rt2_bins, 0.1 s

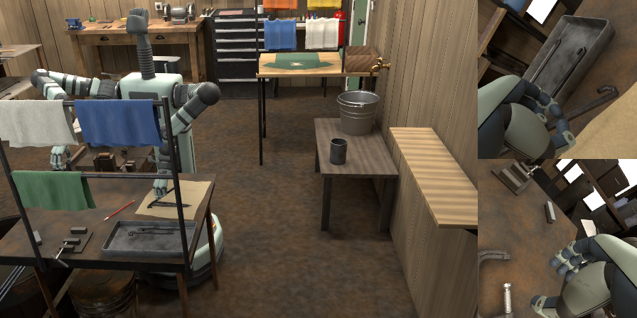R 426 -263 885, -1 0 -100, 100 -1 -1, 39, tips 12 13 104, 18 65 105, 3 65 105, -11 65 102. L 475 199 804, 0 0 -100, -100 -4 0, 0, tips 15 -30 90, 15 -48 92, 6 -38 54, -8 -36 48. Base. Camera 1741 892 1724, -85 -24 -47, -25 97 -4

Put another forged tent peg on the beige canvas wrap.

0 128 128 128 128 128 128 130 128 128 128 128 128 128 128 128 128 128 128 128 117 124 125 128 128 125 255 128 128 128 128 128 128 128 128 128 128 128 128 128 128 128
